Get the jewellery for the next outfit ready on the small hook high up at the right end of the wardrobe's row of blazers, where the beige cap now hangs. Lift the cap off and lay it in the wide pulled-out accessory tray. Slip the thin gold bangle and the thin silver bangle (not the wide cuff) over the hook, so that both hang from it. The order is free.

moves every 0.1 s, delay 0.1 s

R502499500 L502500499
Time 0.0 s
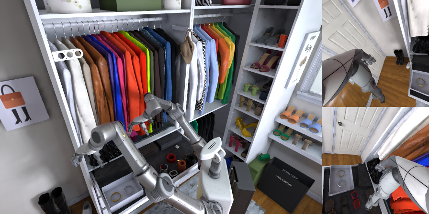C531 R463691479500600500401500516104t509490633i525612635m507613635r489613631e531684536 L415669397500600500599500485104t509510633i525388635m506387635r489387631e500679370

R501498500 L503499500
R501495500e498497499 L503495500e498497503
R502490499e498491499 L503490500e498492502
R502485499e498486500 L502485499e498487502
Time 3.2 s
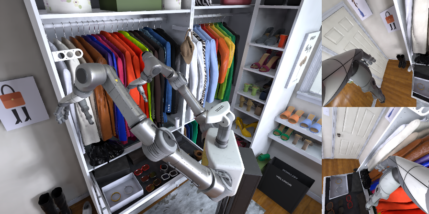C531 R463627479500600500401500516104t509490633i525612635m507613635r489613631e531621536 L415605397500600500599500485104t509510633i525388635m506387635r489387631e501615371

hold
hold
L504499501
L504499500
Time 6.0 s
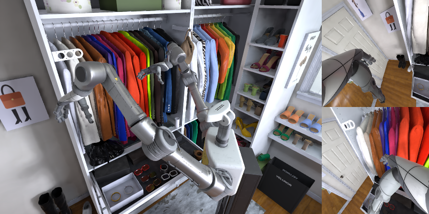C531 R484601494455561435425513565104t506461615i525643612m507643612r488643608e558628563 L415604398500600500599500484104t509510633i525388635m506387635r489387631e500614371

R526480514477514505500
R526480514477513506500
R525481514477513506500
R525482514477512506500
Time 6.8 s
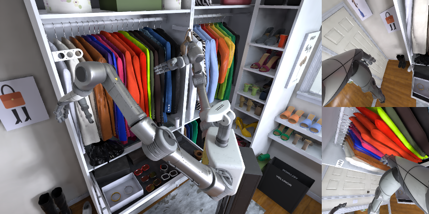C531 R503584508424502435445550566104t506461615i525643612m507643612r489643608e579635572 L415604398500600500599500485104t509510633i525388635m506387635r489387631e500614371

R526486515476510507500
R525487515476510507500
R525487515476509508500
R525487516476509509500
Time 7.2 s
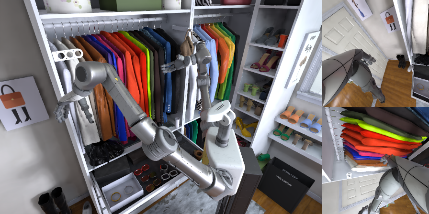C531 R512579515417477449448565555104t506461615i525643612m507643612r489643608e585638574 L415604398500600500599500485104t509510633i525388635m506387635r489387631e500614371

R525489516475508509500
R525490516475508509500
R524491516475507509500
R524491517476507509500
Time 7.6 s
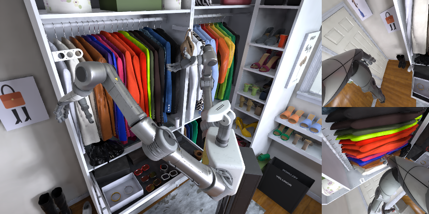C531 R521573524417451472444575536104t506461615i525643612m507643612r489643608e592643576 L415604398500600500599500485104t509510633i525388635m506387635r489387631e500614371

R523492517476507509500
R523492517475507510500
R523493518475506511500
R523494518476506511500
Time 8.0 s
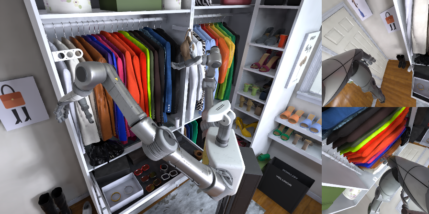C531 R531570533424435501436576513104t506461615i525643612m507643612r489643608e597646577 L415604398500600500599500485104t509510633i525388635m506387635r489387631e500614371

R523495518476506511500
R522495518475506511500
R522496518476505512500
R522496518476505512500
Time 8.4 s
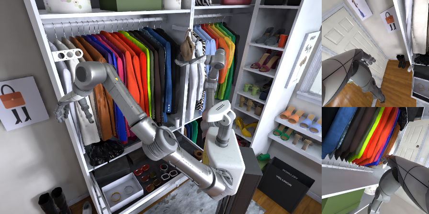C531 R540567543436430531425566493104t506461615i525643612m507643612r488643608e600648577 L415604398500600500599500485104t509510633i525388635m506387635r489387631e500614371

R522497519476505513500
R521497519476505513500
R521499519476504513500
R520499518477504514500
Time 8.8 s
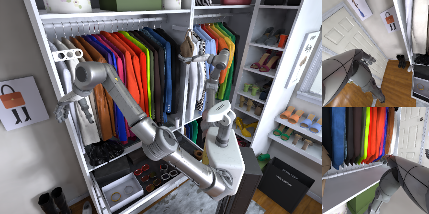C531 R549567554451436559414546479104t506461615i525643612m507643612r488643608e602649577 L415604398500600500599500485104t509510633i525388635m506387635r489387631e500614371

R519500519477504514500
R519500518477504514500
R518500517479504513500
R515501514482503512500
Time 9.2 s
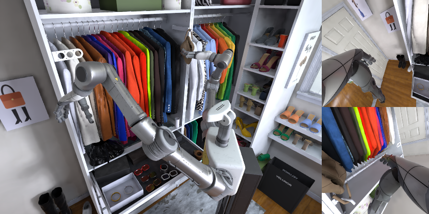C531 R557568564466452581406519472104t506461615i525643612m507643612r488643608e603650577 L415604398500600500599500485104t509510633i525388635m506387635r489387631e500614371

R512501511486503510500
R510501509489502508500
R507500505493501505500
R504500501497501502500
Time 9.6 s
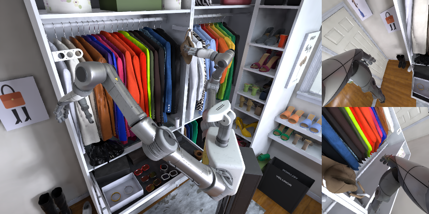C531 R562569570475465590404500473104t506461615i525643612m507643612r489643608e604651577 L415604398500600500599500485104t509510633i525388635m506387635r489387631e500614371

R502499498
hold
hold
hold
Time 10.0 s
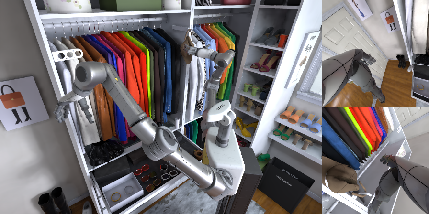C531 R562569570476466591403500474104t506461615i525643612m507643612r489643608e604650577 L415604398500600500599500485104t509510633i525388635m506387635r489387631e500614371

hold
R503498497
R503498496
R502498496
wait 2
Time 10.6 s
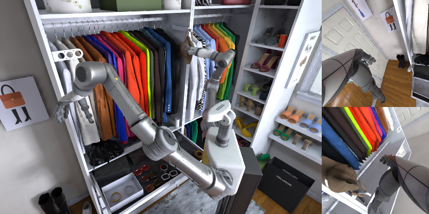C531 R562569569476466591403500474104t506461615i525643612m507643612r488643608e603650577 L415604398500600500599500485104t509510633i525388635m506387635r489387631e500614371

R501500499499500500500t500501500i500499500m500499500
R499504508496500499500t500504502i500496504m500496504r500496504
R496509519493500498500t501507505i500492507m500492507r500493507
R493514529490500497500t500507508i500490510m500490510r500490510
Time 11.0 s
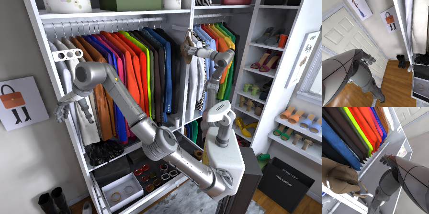C531 R561571573475471592403500474104t506465618i525639615m507639616r489640612e605651577 L415604398500600500599500485104t509510633i525388635m506387635r489387631e500614371

R491517535487500497500t501511509i500489510m500489510r500489510
R491517539487499497500t501510506i500489509m500489509r500488509
R490514540489499497500t501504502i500494504m500494504r500494504
R491508535493500498500i500494504m500494504r500494504
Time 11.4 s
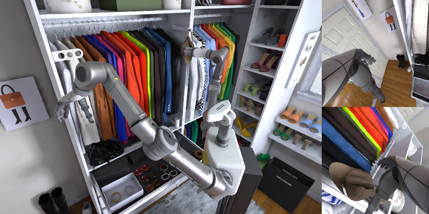C531 R557579588474487596404500474104t507475626i525627626m507627627r489628622e609656578 L415604398500600500599500485104t509510633i525388635m506387635r489387631e500614371

R493502528m500497502
R495499520t500500499
R498499515t500502500
R500499507t501504501
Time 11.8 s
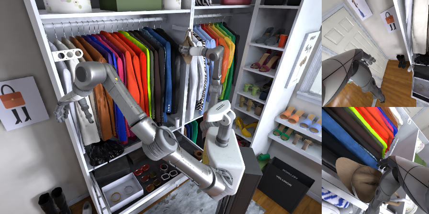C531 R553580601474492596403500474104t507476626i525623629m507623629r489624625e613659577 L415604398500600500599500485104t509510633i525388635m506387635r489387631e500614371

R501499501t500503501i500498501m500499500
Rt500501500i500501500m499500500
Ri500499500m500499500r500499501
Rt500505502i500497501m500498501r500495503
Rt500502501i500496502m500498502r500497502
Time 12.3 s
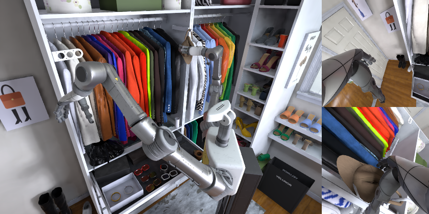C531 R553580602474492596403500474104t508479627i525621629m506622629r489622626e613659577 L415604398500600500599500485104t509510633i525388635m506387635r489387631e500614371

Rt501505503i500494504m500495504r500495503
Rt501506504i500492505m500492505r500494504
Rt501509505i500490504m500489504r500491504
Rt500503501i500489502m500489502r500489502
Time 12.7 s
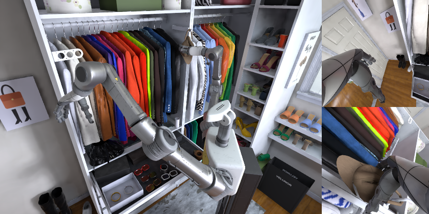C531 R553580602474491596403500474104t508485631i525615634m506616634r489616630e613659577 L415604398500600500599500485104t509510633i525388635m506387635r489387631e500614371

Ri500490501m500489501r500489501
Ri500498501m500490501r500489500
Rt500506502i500496501m500500501r500495500
Rt501512504i499495501r500498500
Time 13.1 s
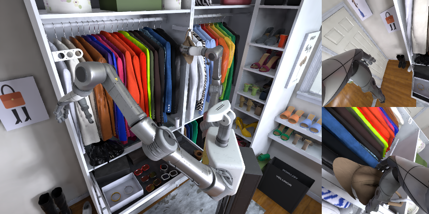C531 R553580602474491596403500474104t508485630i525608635m506606635r489602631e613659577 L415604398500600500599500485104t509510633i525388635m506387635r489387631e500614371

Rt501513504m500501500
R502498498t500511503m500499500
R501495498t500508502i499493502m500497500
R501491498t500507502
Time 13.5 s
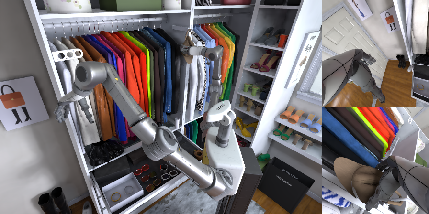C531 R553580602474492596403500474104t509489632i525609635m506609636r489602631e613659577 L415604398500600500599500485104t509510633i525388635m506387635r489387631e500614371

R501487497t500507502
R501486497
R501487497t500508502
R502490498
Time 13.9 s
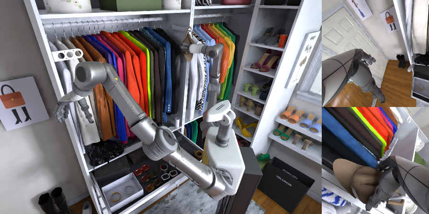C531 R553576602474492596404500474102t509488632i525607636m506607636r489602631e609655577 L415604398500600500599500485104t509510633i525388635m506387635r489387631e500614371

R502494498t500508502i500495501
Rt500507502
Rt500507502
Rt499507502
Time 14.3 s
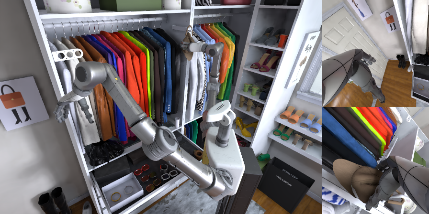C531 R553574602474492596403500474101t509489633i525607636m506607636r489602631e607654578 L415604398500600500599500485104t509510633i525388635m506387635r489387631e500614371

R502498496t499507502
R503498492t499507502i499494501
R504499486t499507502r500499500
R506498479t499507502m500497500
R508497472t499507502
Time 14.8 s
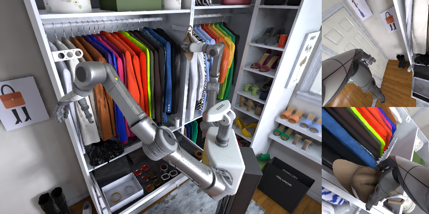C531 R554574599474491596403500474101t509490633i525606636m506607636r489602631e607653577 L415604398500600500599500485104t509510633i525388635m506387635r489387631e500614371

R510498463t499507502m500498500
R509500457500499499500t499506501
R498508461500496495500t499506501
R484519469500493491500t499506501
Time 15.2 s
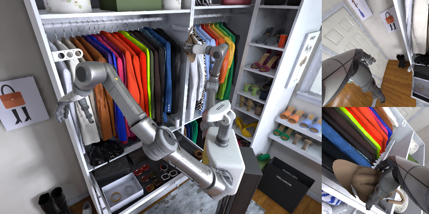C531 R557574586473491596404500473100t509490633i525606636m506607635r489601631e602650577 L415604398500600500599500485104t509510633i525388635m506387635r489387631e500614371

R472534479500490487500t499507501m500498500
R467545486499488483500t499507501i500495500
R469553488498487480500t498506501e519517501
R474557487497486479500t498506501e517517501
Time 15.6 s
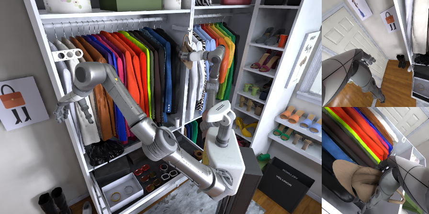C531 R546587575460496592409517461099t509491633i525606636m507606635r489601631e605652577 L415604398500600500599500485104t509510633i525388635m506387635r489387631e500614371

R479559484496486479500t498506502
R483560483495487478500t498506502i500496501
R486561483494488477500t499509502i500493501m500495500r500499500
R488562484493488477500t499509502r500497500
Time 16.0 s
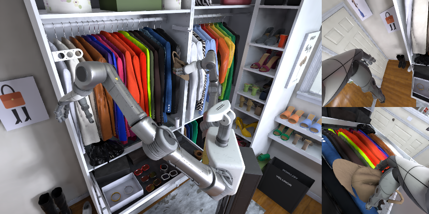C531 R536613570446513583426540446098t509491633i525605635m507606635r489601631e613659577 L415604398500600500599500485104t509510633i525388635m506387635r489387631e500614371

R489563485493487478500t498508502e512509497
R489564487492488478500t498508502e510508498
R490564488491489478500t498509502e508507499
R491563489491489479500t498508501e506504498
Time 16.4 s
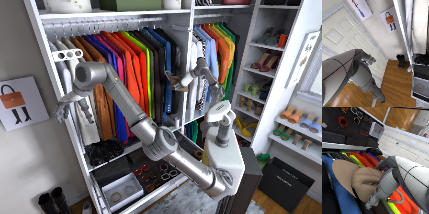C531 R530640563441538571452555431096t509491633i525603635m507605635r489598631e619663576 L415604398500600500599500485104t509510633i525388635m506387635r489387631e500614371

R493563489490489480500t498508501e506504498
R494564490490490481500t498507501e505502498
R496565491489491482500t498508501e503502499
R499565493489492482500t498508502e502501500
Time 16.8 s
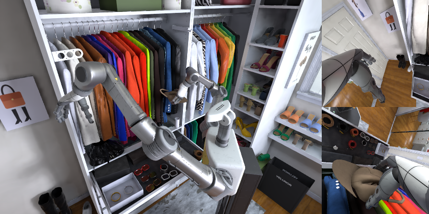C531 R526672558448565555483555418096t509492633i525603635m507604635r489598631e622665575 L415604398500600500599500485104t509510633i525388635m506387635r489387631e500614371

R502565494489493484500t498507502e502500499
R505565495489493485500t498507501e502499499
R509564495490494487500t498507501i500496500e502499499
R513564496490494488500t498507501e501499499
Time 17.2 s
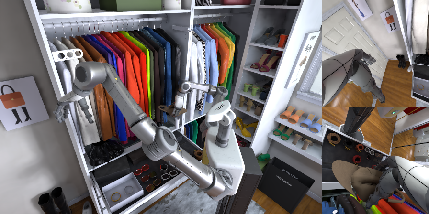C531 R527697556459581541501545411095t509492634i525603635m507604635r489598631e623665575 L415604398500600500599500485104t509510633i525388635m506387635r489387631e500614371

R517563497489495489500t497507501e500499499
R520562497489496489500t497507501e498500501
R522561498489497490500t497507501i500496501e496499502
R525560500489497491500t497506501e494497502
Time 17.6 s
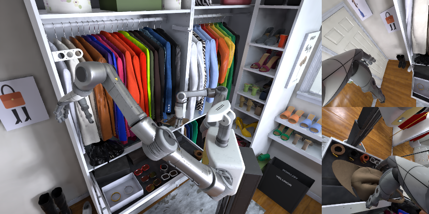C531 R534725554471593525515530406094t509492634i525602635m507604635r489598631e624665574 L415604398500600500599500485104t509510633i525388635m506387635r489387631e500614371

R528559504488498491500t497506501e491499504
R529558507488499491500t497507501i500495500m499496500r500499500e485495506
R528555511490500492500t497507501m499497500e475488508
R526553513492501493500t497507501e467488510
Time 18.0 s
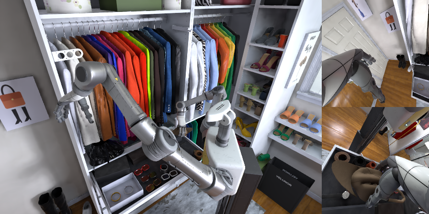C531 R545751556484598507520511403094t509493634i525602635m507604635r489598631e621664576 L415604398500600500599500484104t509510633i525388635m506387635r489387631e500614370

R518546510495501496500t497507501e466495511
R510539505497501498500t497507502e469503511
R505530501t498508501m500497500r500499500e474504508
R503522499t498508501
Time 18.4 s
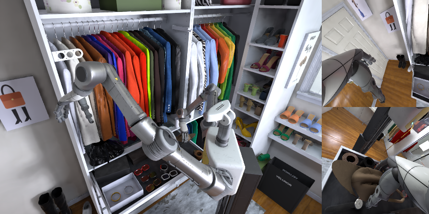C531 R553774560492600498519499402093t509493634i525601635m506603635r489597631e605662581 L415604398500600500599500484104t509510633i525388635m506387635r489387631e500614370

R502512498t498508501i500496501
Rt497507501
Rt497507501
Rt497507501m500496500
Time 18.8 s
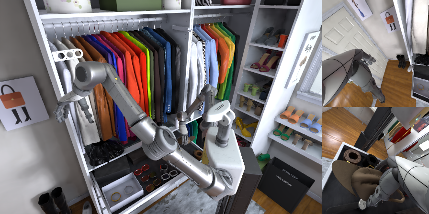C531 R553779560492600498519500402092t509493634i525601635m507603635r489597631e603663581 L415604398500600500599500485104t509510633i525388635m506387635r489387631e500614371

Rt497507501
Rt497507501
Rt497507501m500497500
R500499500t497507501
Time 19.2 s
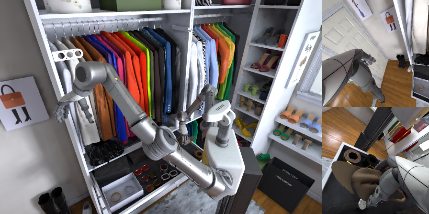C531 R553778560492600498519500402092t509493634i525601636m507602635r489597631e603663581 L415604398500600500599500485104t509510633i525388635m506387635r489387631e500614371

Rt497507501
Rt497507501
Rt497507501
Rt497507501
R501503498t497507501
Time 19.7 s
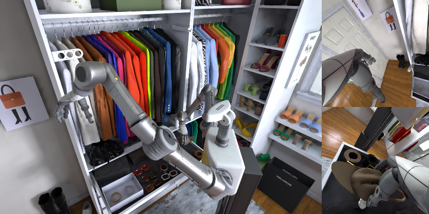C531 R553778560492600498519500402091t509494634i526600636m507602635r489597631e602663581 L415604398500600500599500485104t509510633i525388635m506387635r489387631e500614371

R501512498t497507501
R501522498t497507501
R500528499t497507501
R501530499t497507501
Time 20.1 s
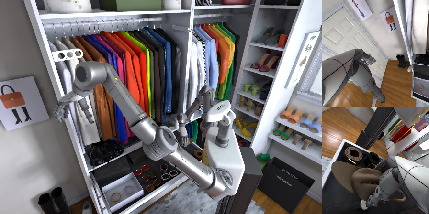C531 R553785560492600498519500402091t509494634i526600636m507602635r489597631e599665583 L415604398500600500599500485104t509510633i525388635m506387635r489387631e500614371

R501530498t497507501
R501527498t497506501
R501523498t497506501
R501518499t497506500
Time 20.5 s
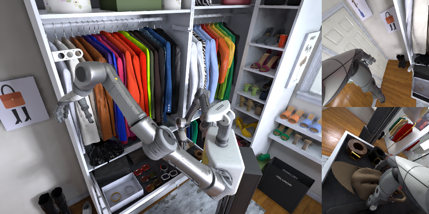C531 R553799560492600498519500402091t509494634i525600636m507602635r489597631e589674586 L415604398500600500599500485104t509510633i525388635m506387635r489387631e500614371

R501512499t497506500
R501507499t499503500i500498500m500499500
R501503499t500500501i500499500m500499500
Rt500499501i500501500m500501500r500501500
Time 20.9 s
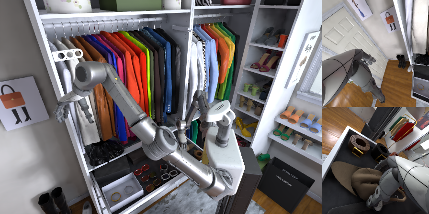C531 R553803560492600498519500402091t509494633i525600636m507602635r489597631e587677586 L415604398500600500599500485104t509510633i525388635m506387635r489387631e500614371

hold
Rt500500501i500502500m500502500r500502500
Rt500499500i500502500m500502500r500502500
Rt500496498i500506500m500505500r500506500
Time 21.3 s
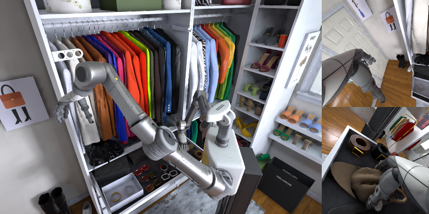C531 R553803560491600499519500402095t509491633i526602636m507604635r489598631e587677586 L415604398500600500599500485104t509510633i525388635m506387635r489387631e500614371

Rt499491496i500514498m500511499r500511500
Rt499487493i499514497m500512498r500514498
Rt499493496i499508497r500514497
Rt500499499
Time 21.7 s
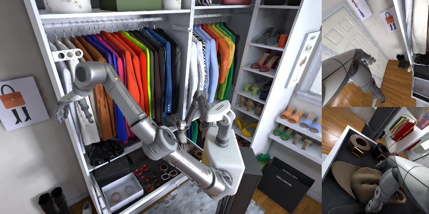C531 R553803560492600498519500402104t508480628i525617633m507616634r489613630e587677586 L415604398500600500599500485104t509510633i525388635m506387635r489387631e500614371

Rt500504502
Rt500504502
Rt500503502
hold
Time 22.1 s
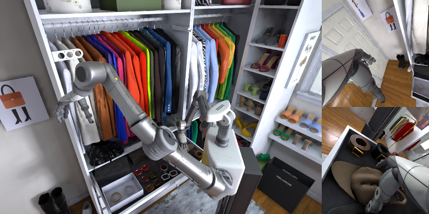C531 R553803560492600498519500402104t508484630i525617632m507617633r489617629e587677586 L415604398500600500599500485104t509510633i525388635m506387635r489387631e500614371

hold
hold
Rt500501500
hold
